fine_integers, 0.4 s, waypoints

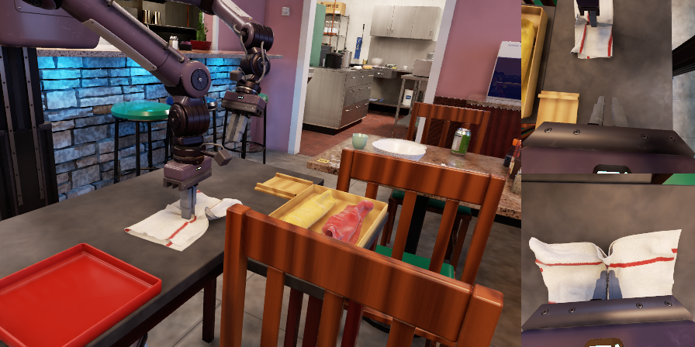R 465 58 15, 0 0 -100, 12 -99 0, 3. L 399 316 126, 1 -42 -91, -100 -1 0, 13. Base. Camera 964 -519 379, -46 82 -33, 85 51 8
46531,5759,1457,-31350,-1815,-59,262,39861,31605,12604,19865,-19757,4457,1275,0,0,0

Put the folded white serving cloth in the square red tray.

46436,5747,2150,-31357,-1820,-47,264,39882,31606,12591,19862,-19754,4454,1275,-4,3,-3
